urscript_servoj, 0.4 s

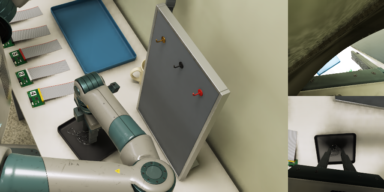R joints 88 7 -103 128 -100 81 -85, 355 39 43, 0 0 -100, 45 -89 0, 42. L joints 111 48 -78 96 -72 115 -126, 563 316 395, 0 0 -100, 0 -100 0, 128. Torso joints 651. Camera 384 -588 1214, 11 55 -83, 99 -2 12
servoj([1.5357, 0.1208, -1.8023, 2.2310, -1.7483, 1.4119, -1.4836]) # right
rq_move(171) # right
servoj([1.9353, 0.8436, -1.3578, 1.6842, -1.2499, 2.0115, -2.2016]) # left
rq_move(0) # left
set_torso([0.651])

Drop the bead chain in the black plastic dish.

servoj([1.5349, 0.1183, -1.8023, 2.2269, -1.7460, 1.4122, -1.4854]) # right
rq_move(48) # right
